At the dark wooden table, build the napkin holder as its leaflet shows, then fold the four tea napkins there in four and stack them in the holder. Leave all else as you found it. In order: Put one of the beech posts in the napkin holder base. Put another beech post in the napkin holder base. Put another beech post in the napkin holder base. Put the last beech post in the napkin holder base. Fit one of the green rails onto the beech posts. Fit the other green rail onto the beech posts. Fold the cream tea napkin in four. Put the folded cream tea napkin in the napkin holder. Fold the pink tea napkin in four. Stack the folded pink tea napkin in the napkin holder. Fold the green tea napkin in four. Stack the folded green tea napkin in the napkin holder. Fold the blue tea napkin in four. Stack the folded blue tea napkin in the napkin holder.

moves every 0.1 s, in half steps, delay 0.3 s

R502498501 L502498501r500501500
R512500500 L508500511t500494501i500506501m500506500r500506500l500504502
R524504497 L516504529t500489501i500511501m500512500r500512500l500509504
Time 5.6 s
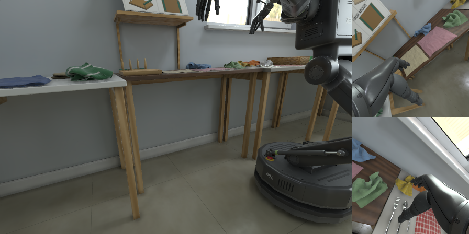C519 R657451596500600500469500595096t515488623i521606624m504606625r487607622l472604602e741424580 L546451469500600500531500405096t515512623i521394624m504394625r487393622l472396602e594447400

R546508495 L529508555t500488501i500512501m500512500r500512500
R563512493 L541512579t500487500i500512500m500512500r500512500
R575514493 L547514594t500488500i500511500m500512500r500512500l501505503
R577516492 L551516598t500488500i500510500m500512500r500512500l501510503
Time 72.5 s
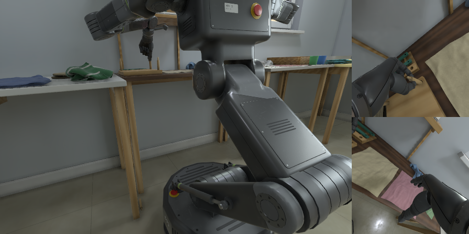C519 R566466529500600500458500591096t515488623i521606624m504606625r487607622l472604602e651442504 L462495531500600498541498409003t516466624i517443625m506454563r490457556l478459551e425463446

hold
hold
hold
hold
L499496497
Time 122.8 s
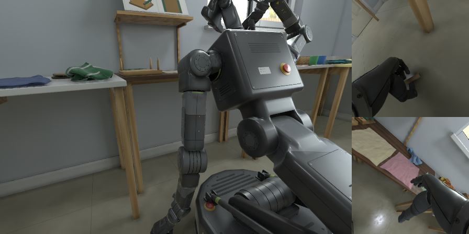C519 R605474509500600500459500591096t515488623i521606624m504606625r487607622l472604602e675473502 L481708398507600501599493508015t517474606i517432607m506457574r491460566l479461559e515584380

L500510500
L499508502
L501508498
L500510500501500498500e493506521
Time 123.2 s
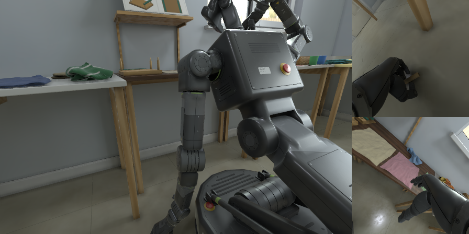C519 R605474509500600500459500591096t515488623i521606624m504606625r487607622l472604602e675473502 L481710398507600500599493508015t517474606i517432607m506457574r491460566l479461559e514585383

L500510500e493506526
L500510500
L497508501
L498506499
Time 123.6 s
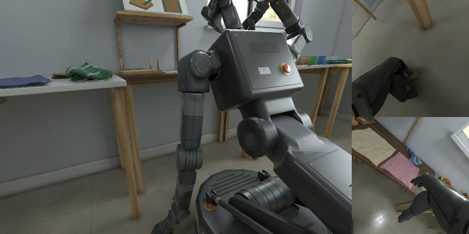C519 R605474509500600500459500591096t515488623i521606624m504606625r487607622l472604602e675474502 L481712398508600501599492508015t517474606i517432607m506457574r491460566l479461559e513586387

L500504500
L502498501
Li499499502
hold
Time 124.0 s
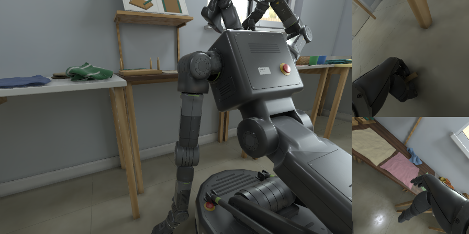C519 R605474509500600500459500591096t515488623i521606624m504606625r487607622l472604602e675474502 L481713398508600501599492507014t517474606i518433606m506457574r491460566l479461559e511587395

hold
hold
Li500499501
Lt500496500i500503501
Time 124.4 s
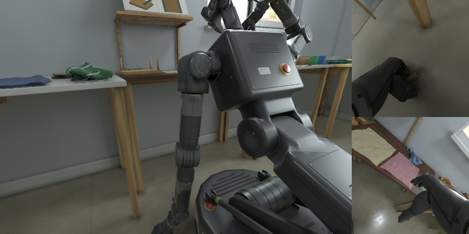C519 R605474509500600500459500591096t515488623i521606624m504606625r487607622l472604602e675474502 L481713398508600501599492508014t517474606i517433607m506457574r491460566l479461559e512587393

Lt500495500i500504500
Li500505500
L504500500t500497500i500505500
Li500505500
Lt500498500i500505500
Lt500498500i500505500
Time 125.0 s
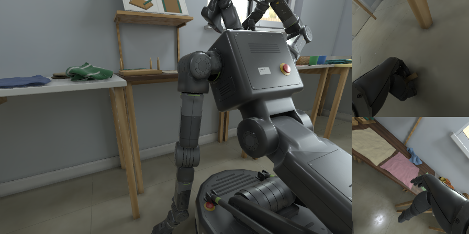C519 R605474509500600500459500591096t515488623i521606624m504606625r487607622l472604602e675474502 L481713398508600501599492508009t517470606i518436608m506457574r491460566l479461559e512587393

Lt500497500i500505500
Lt500501499i500501499
Lt501499498i501503498m500500498r500500499l500500499
Lt501498498m500500497r500500497l500500497
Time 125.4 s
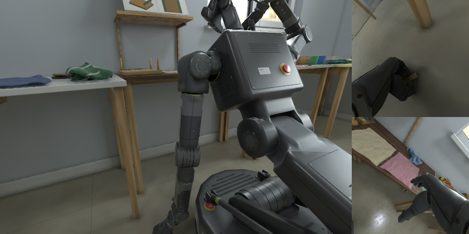C519 R605474509500600500459500591096t515488623i521606624m504606625r487607622l472604602e675474502 L481713398508600501599492508004t517467607i518440608m506457574r491460566l479461559e512587393

Lt501496499m500500497
Lt500497499i500503499m500500497r500500497l501500497
Li500504499m500500497r499500497
Lt500497499m500500497l500499498
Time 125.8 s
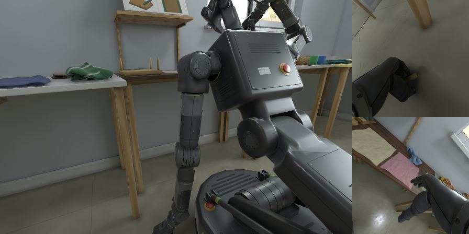C519 R605474509500600500459500591096t515488623i521606624m504606625r487607622l472604602e675474502 L481713398508600501599492508003t518467606i519442607m506457572r491460564l479461558e512587393

Lm500500497r500500497l500499498
hold
Lm500500497r500499498l500499498
L504496500
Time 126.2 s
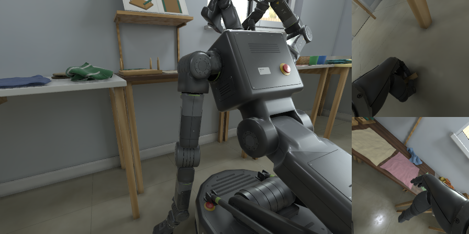C519 R605474509500600500459500591096t515488623i521606624m504606625r487607622l472604602e675474502 L481713398508600501599492508002t518466606i518442607m506457569r490460561l479461555e512587393

L503488499
L500480500m500499499r500499499
L494474499
L496474500
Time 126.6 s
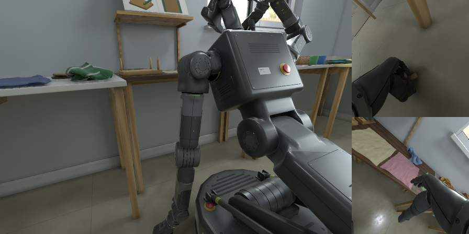C519 R605474509500600500459500591096t515488623i521606624m504606625r487607622l472604602e675474502 L481713398508600501599492507002t518466606i518442608m506457565r490459558l479459553e512587392

L498476499
L500484500
L500492500
hold
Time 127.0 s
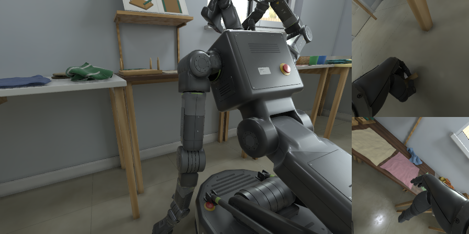C519 R605474509500600500459500591096t515488623i521606624m504606625r487607622l472604602e675474502 L481709398508600500599492508003t518466606i518442608m506456564r490458558l479459552e515585381

hold
hold
hold
hold
hold
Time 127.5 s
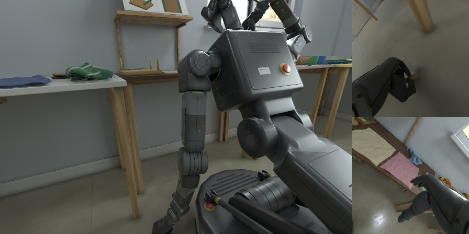C519 R605474509500600500459500591096t515488623i521606624m504606625r487607622l472604602e675474502 L481707398508600501599492508003t518466606i518442608m506456564r490458558l479459552e515584377

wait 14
L500498500
hold
hold
L501490503
L500480504499504502500
L500466509499506502500
L498458512501508503500
L499452515501510503500
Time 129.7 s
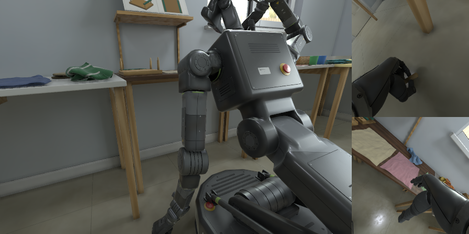C519 R605474509500600500459500591096t515488623i521606624m504606625r487607622l472604602e675474502 L481706399508600501599492507003t518466606i518442608m506456564r490458558l479459552e516584377

L500452516501510503500
L500452516501510503500
L500454516501510503500
L500454513501510503500
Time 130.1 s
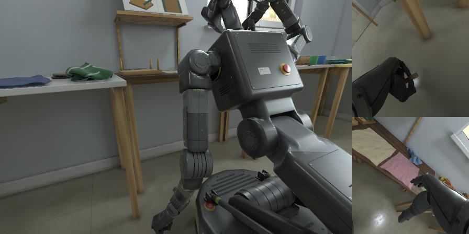C519 R605474509500600500459500591096t515488623i521606624m504606625r487607622l472604602e675474502 L481698401506600500600494502003t518466606i518442608m506456564r490458558l479459552e517580369

L499452515501510503500
L499452515501510503500e490478467
L499452515503510504500e488480468
L499454515503510504500
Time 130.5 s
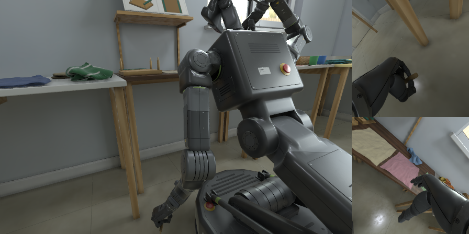C519 R605474509500600500459500591096t515488623i521606624m504606625r487607622l472604602e675474502 L481690404505600499600495495003t518466606i518442608m506456564r490458558l479459552e518576361

L500454513501510503500
L500452516500510504500
L499454515501510503500
L500462512501508503500
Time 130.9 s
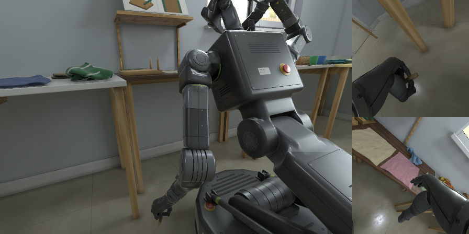C519 R605474509500600500459500591096t515488623i521606624m504606625r487607622l472604602e675474502 L481681407502600500599498489003t518466606i518442608m506456564r490458558l479459552e516572355

L500470509501506503500
L500482504499504502500
L499492502500502500500
hold
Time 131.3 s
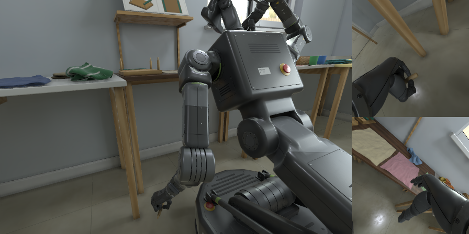C519 R605474509500600500459500591096t515488623i521606624m504606625r487607622l472604602e675474502 L480673410500600500599500483003t518466606i518442608m506456564r490458558l479459552e515569351

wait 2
R500492496 L499496502
R501482494502500501500e503484495 L498486504502500501500e523492504
R502466492e505470491 L496470507e542482507
R503452490e506456489 L497456505502500501500e554468509
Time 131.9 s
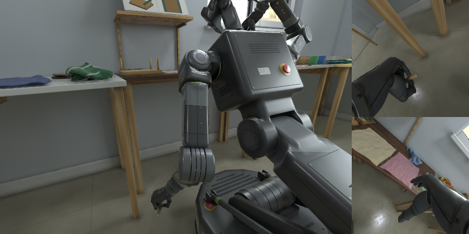C519 R605474509500600500459500591096t515488623i521606624m504606625r487607622l472604602e675474502 L480671410500600500598500482003t518466606i518442608m506456564r490458558l479459552e515568350

R504444493502500501500e500452496 L498448504502500501500e550460509
R500438496e495448497 L499438502e549454506
R499438497e495448497 L499438502e543452505
R499444497e498450495 L500446500e535454507
